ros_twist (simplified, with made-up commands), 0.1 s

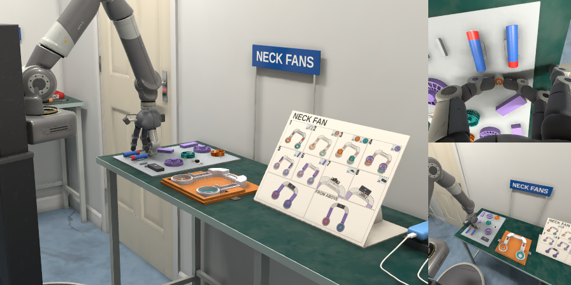R 456 -120 819, 0 0 -100, 40 91 0, 14, tips 0 -21 158, 30 107 170, 0 16 160, -30 107 170. Camera -985 -1645 1378, 75 62 -24, 64 -77 1

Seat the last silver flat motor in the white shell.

twist: {linear: {x: 0.000, y: 0.000, z: 0.051}, angular: {x: 0.00, y: 0.00, z: 0.00}}
gripper: {position: 0.000}
thumb: {thumb_x: 0.000, thumb_y: 0.000, thumb_z: 0.000}
index: {index_x: 0.000, index_y: -0.024, index_z: 0.009}
middle: {middle_x: 0.000, middle_y: 0.000, middle_z: 0.000}
ring: {ring_x: 0.000, ring_y: -0.024, ring_z: 0.009}
